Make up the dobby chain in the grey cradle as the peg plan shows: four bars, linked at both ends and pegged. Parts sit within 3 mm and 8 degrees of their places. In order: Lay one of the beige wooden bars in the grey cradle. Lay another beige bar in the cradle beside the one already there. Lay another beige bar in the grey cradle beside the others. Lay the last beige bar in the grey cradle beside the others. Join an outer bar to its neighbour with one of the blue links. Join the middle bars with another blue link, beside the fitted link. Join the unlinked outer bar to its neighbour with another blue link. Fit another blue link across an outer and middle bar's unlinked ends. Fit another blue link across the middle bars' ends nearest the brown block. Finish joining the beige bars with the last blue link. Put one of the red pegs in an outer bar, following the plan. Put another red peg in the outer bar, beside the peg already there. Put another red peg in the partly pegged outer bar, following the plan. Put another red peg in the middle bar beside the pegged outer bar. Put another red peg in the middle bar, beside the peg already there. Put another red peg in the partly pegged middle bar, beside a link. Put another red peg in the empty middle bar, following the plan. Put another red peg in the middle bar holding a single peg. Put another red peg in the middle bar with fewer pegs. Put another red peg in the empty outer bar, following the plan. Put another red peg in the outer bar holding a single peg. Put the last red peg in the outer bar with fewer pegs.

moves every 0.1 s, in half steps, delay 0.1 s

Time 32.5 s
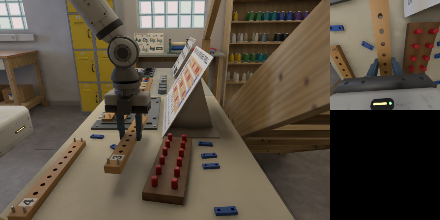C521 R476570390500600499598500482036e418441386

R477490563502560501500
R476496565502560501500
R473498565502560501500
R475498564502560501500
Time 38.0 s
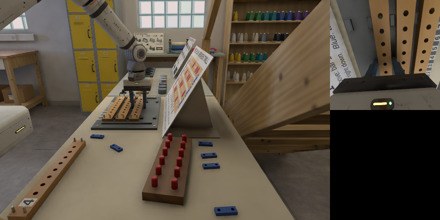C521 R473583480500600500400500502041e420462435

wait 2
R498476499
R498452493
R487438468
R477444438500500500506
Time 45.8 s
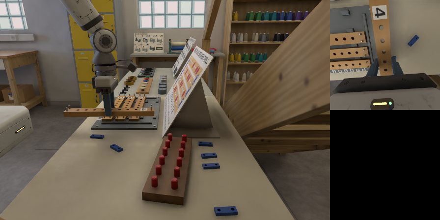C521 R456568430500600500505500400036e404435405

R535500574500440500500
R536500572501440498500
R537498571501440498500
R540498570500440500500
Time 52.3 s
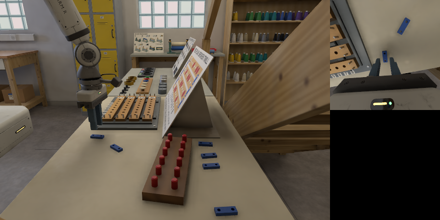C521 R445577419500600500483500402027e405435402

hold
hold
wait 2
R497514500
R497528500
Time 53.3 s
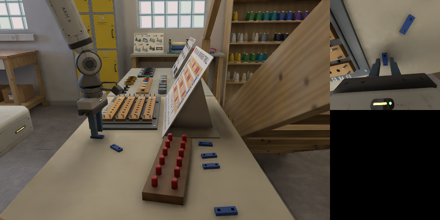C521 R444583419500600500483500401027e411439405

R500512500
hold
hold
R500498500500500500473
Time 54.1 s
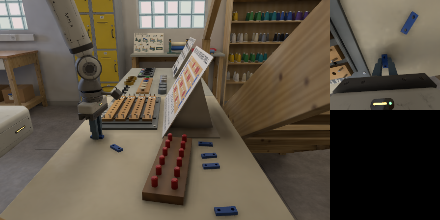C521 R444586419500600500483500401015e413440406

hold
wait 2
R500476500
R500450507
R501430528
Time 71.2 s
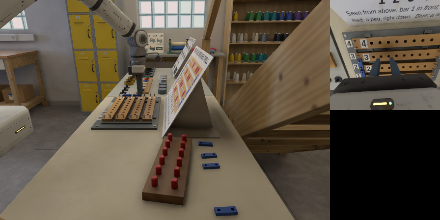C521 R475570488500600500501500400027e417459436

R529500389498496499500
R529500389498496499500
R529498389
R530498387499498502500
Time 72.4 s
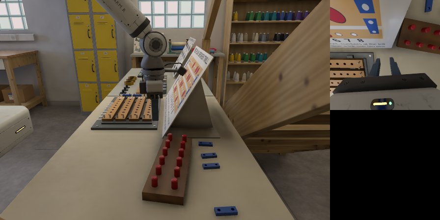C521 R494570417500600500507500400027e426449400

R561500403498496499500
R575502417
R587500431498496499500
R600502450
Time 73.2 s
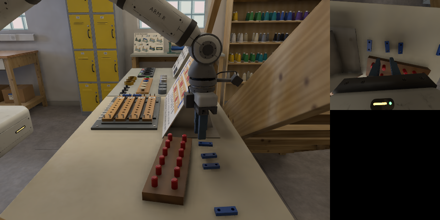C521 R527572389499600500512501401027e445469386

R516526499
R502516501
R500508500
R500502500
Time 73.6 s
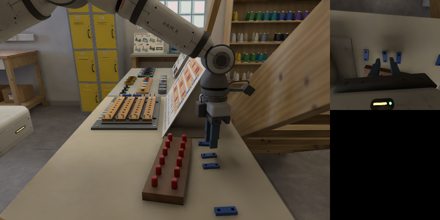C521 R532577387499600500513500401027e449477385

hold
hold
hold
hold
R497514500
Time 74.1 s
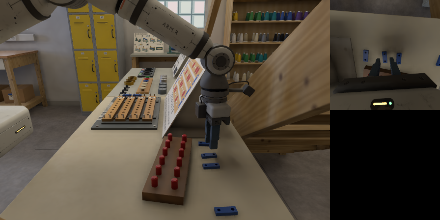C521 R532577387500600500513500401027e449477385

R496528502
R494534501500502500500
R497530500
R497526500
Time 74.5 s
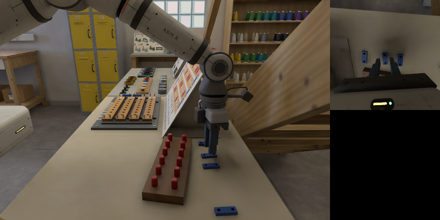C521 R532582388500600500512500401027e450478386

R500520500
R500512500
hold
hold
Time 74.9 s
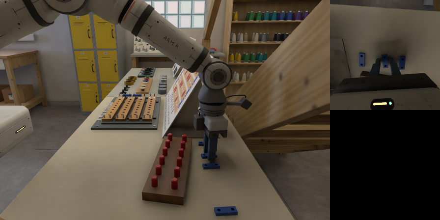C521 R532586388500600500512500401027e451481386

R498500499500500500473
hold
hold
hold
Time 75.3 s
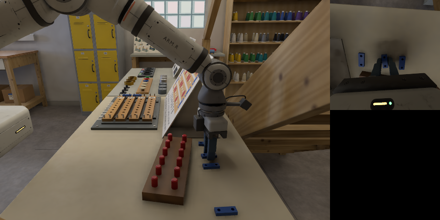C521 R532587387500600500512500401016e451481386

hold
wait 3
R499476502
R493450502
R471428505
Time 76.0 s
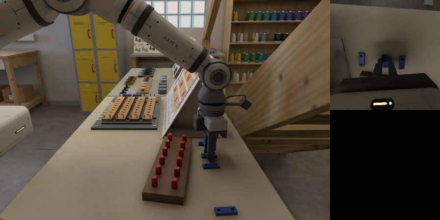C521 R532585388500600500512500401015e451480386

R444426511500502500500
R420442517
R404466520502504501500
R397486527
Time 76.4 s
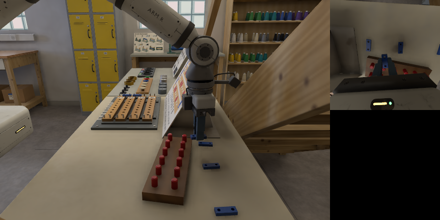C521 R521571390501600500511500401015e441464387

R398496536499504502500
R408500556499504502500
R425500573
R442500589502504501500
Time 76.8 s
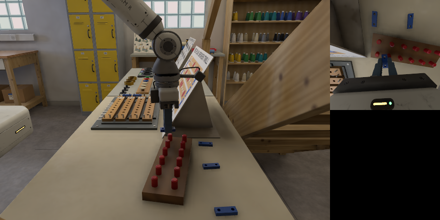C521 R500570398501600500508500400015e429450390

R455500599
R470500605502504501500
R481500608
R485500609500504500500
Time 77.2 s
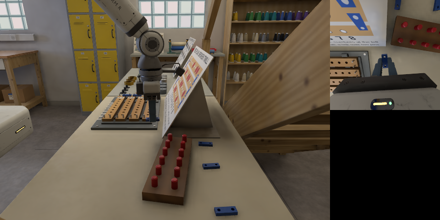C521 R491570418500600500506500400015e424447400

R486500608
R488498609502502501500
R488498609502502501500
R490500610502504501500
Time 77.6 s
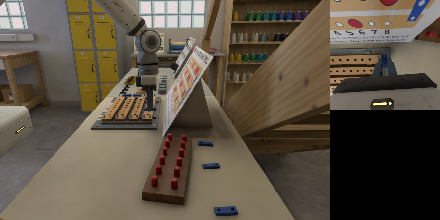C521 R488569441500600500504500400015e423450412

R487500610
R488500609500504500500
R488500609
R488500609
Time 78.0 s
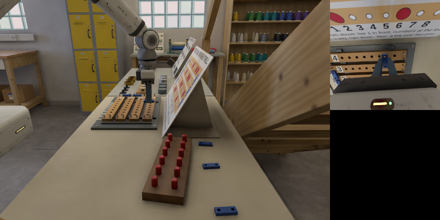C521 R485570464500600499501499400015e422455424

R488500609503502500500
R488498609503504500500
R488500609
R488500609500504500500
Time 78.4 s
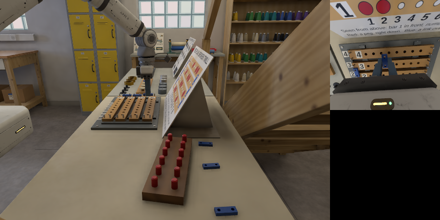C521 R483569487500600500499500400015e421463435

R488502606
R490506593
R493512572503502500500
R497516540
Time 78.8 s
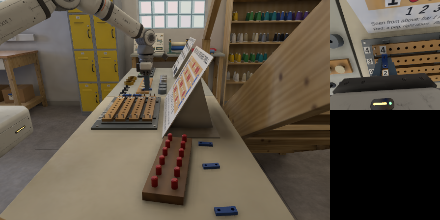C521 R481570509500600499497499400015e421476447

R498518516
R499512502
R500508497
hold
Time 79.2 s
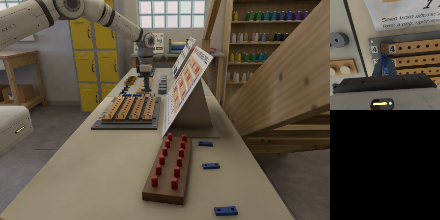C521 R480574514500600500496500400015e421481450

hold
R500500500
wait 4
R500502500
R499506502
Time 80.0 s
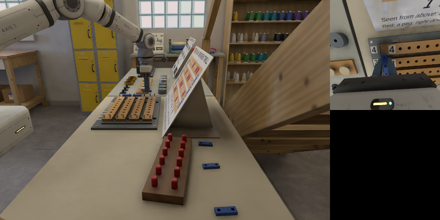C521 R480574514500600500496500400015e421481450

R499510502500502500500
R499510502
R500510500
R500512500
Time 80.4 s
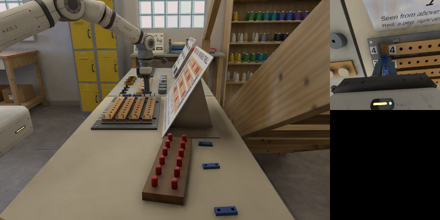C521 R480576514500600500495500400015e421482451

R500512500
R500512500
R500510500
R500510500
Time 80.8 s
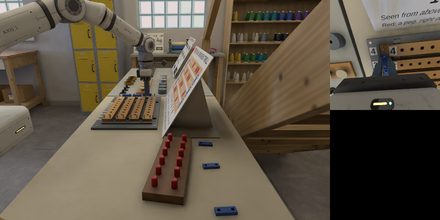C521 R480579515500600500495500400015e422483451

R500508500
hold
hold
R500504500499500502515
R500504500499500502507
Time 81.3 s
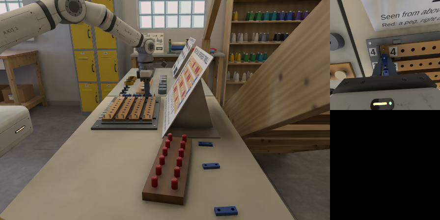C521 R480580515500600500495500400015e422484451

hold
hold
hold
hold
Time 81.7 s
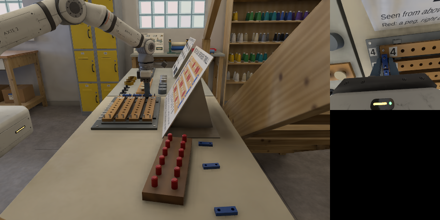C521 R480580515500600500495500400022e422485452

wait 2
R500476497
R500454490
R503448457501498498500
R504464418500498500505
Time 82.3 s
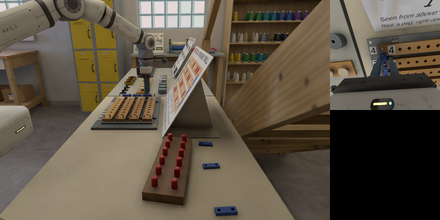C521 R480574513500600500495500400022e421482450

R507478398500498500500
R509490392500498500500
R508496390
R506498389500498500500
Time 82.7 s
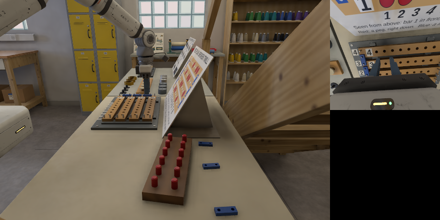C521 R482570492500600500497500400027e421466439

R506500389498496499500
R508500390
R508500390499498502500
R508500390499498502500
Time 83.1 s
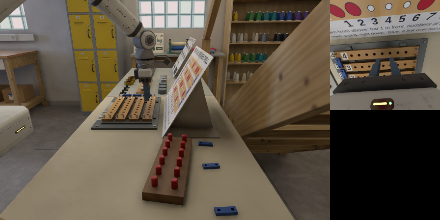C521 R483570468501600500499500400027e421456427

R508500390
R508498390498498499500
R509498389500496500500
R513498390
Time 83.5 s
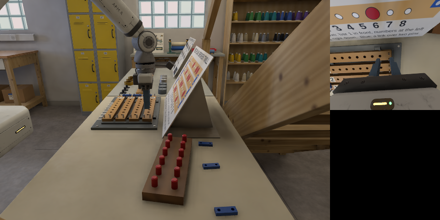C521 R485570445500600500501500400027e422450415

R519500392497498500500
R527500395497498500500
R536500397
R544500398500498500500
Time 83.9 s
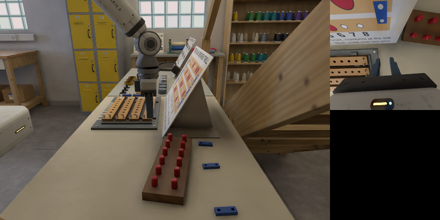C521 R489570422500600500503500400027e423448404

R554500405498496499500
R562500411498496499500
R571498416
R576500419500498500500
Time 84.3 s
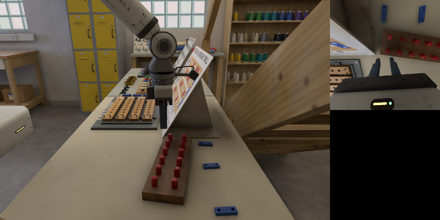C521 R501570403500600500505500400027e429451394

R579500425
R581500429498498499500
R583502427498496499500
R579508429
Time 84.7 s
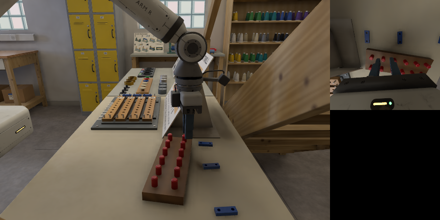C521 R518570387500600500506500400027e438460386

R567520441
R550528457
R528528476
R509522492
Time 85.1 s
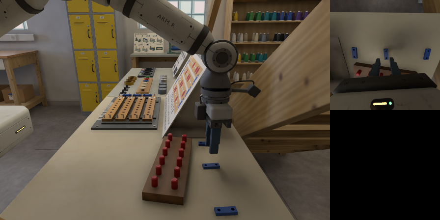C521 R531575375499600500507500400027e447473379

R501512498
R499506502
R500502500500498500500
hold
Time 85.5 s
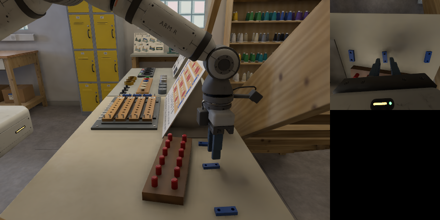C521 R531577375500600500507500400027e449476379

hold
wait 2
R497514500
R494530501
R494534501500502500500
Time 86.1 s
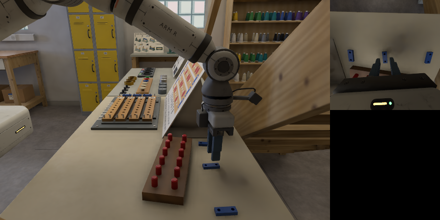C521 R531579375500600500508500400027e449476379

R497528500
R497524500
R498522499
R500514500
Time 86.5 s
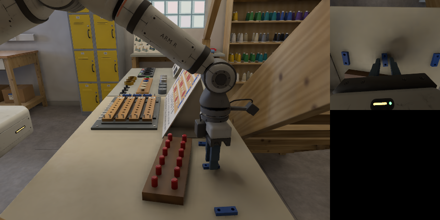C521 R530585375500600500507500400027e450479379

hold
hold
R498498499500500500473
hold
hold
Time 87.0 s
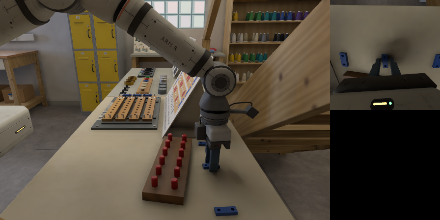C521 R530587375500600500507500400026e451480379

hold
hold
hold
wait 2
R499476502
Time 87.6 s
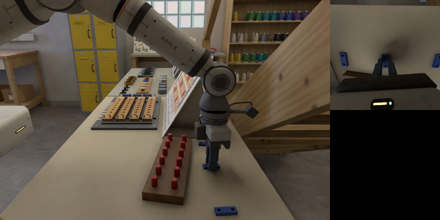C521 R530587375500600500507500400015e451480379

R496452505
R478430519
R461428535500502500500
R442440554
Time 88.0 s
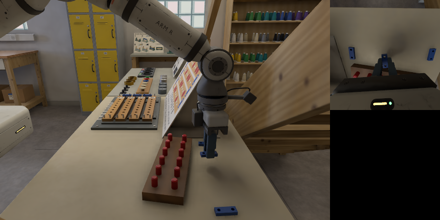C521 R528576377500600500507500400015e447473380

R428464566500504500500
R421484571
R420494573502504501500
R420500573500504503500
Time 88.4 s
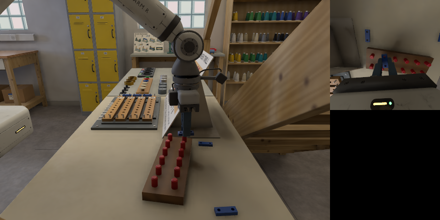C521 R513569391501600500505500400015e437458386

R419500571500504503500
R417500573500504500500
R419500574500504500500
R420500573502504501500
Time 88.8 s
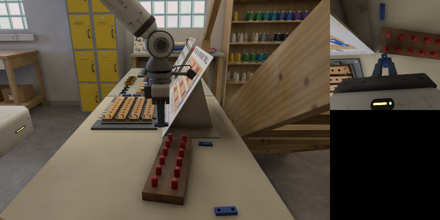C521 R496569406501600500502500400015e428449394

R420500573502504501500
R420500573502504501500
R419498574500504500500
R420500573500504500500
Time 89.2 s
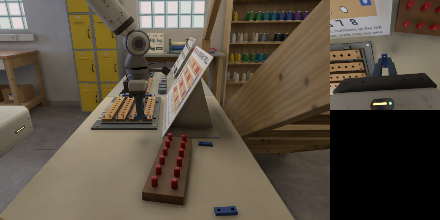C521 R479569422500600500499500400015e419443401

R420500573502504501500
R420500573
R421502571502504501500
R433508559
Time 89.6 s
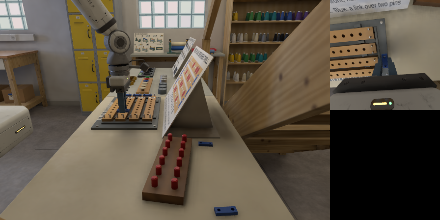C521 R462569437501600500496500400015e410439408

R448512546
R472516527500502503500
R490518510
R500514500500500500500
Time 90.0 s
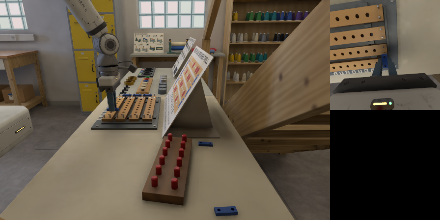C521 R453572446500600500494500400015e406439414

R501508498
hold
hold
hold
hold
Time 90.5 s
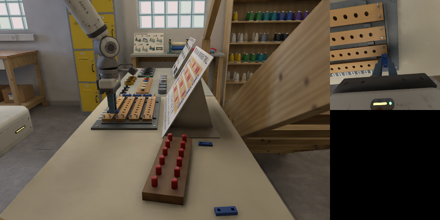C521 R453574445500600500495500400015e407440415

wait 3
R500502500
R499506502
R499510502
R500510500
R500510500
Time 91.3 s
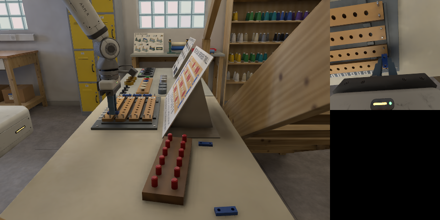C521 R453575446500600500495500400015e408440415

R500510500
R500510500
R500510500
R498510499
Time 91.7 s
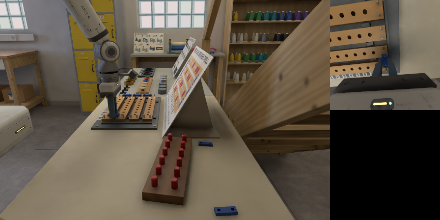C521 R453578446500600500495500400015e409441416

R498512499
R500508500
hold
hold
R500502500500500500515
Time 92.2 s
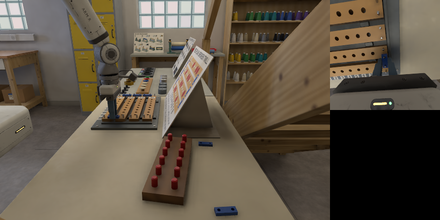C521 R453579445500600500495500400015e410442417

R500502500500500500507
hold
hold
hold
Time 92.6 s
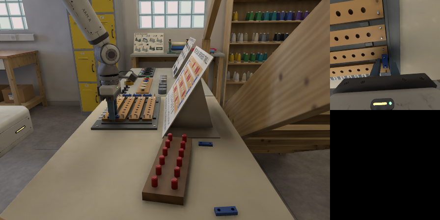C521 R453580445500600500495500400022e410443417

hold
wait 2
R501476498
R506454492
R525452464
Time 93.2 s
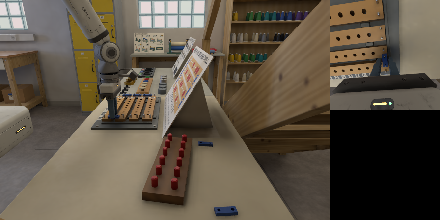C521 R453576445500600500495500400022e409442416

R547466435500498500505
R561482416
R565492411500498500500
R563498410500496500500
